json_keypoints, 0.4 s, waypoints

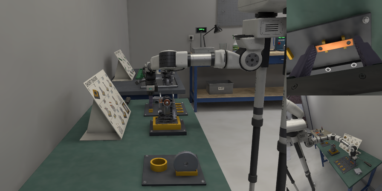R 699 -365 848, 1 -1 -100, -1 -100 1, 71. Base. Camera 666 1247 1290, 5 -97 -23, -100 -4 -4
{"arm": {"points": [697.6, -363.9, 968.0, 699.1, -319.5, 847.6, 698.5, -410.7, 848.5]}, "base": [0.0, 0.0, 0.000]}

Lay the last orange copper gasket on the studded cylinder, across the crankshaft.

{"arm": {"points": [697.7, -363.9, 974.0, 699.1, -322.8, 853.6, 698.5, -407.4, 854.4]}, "base": [0.0, -0.1, 0.000]}
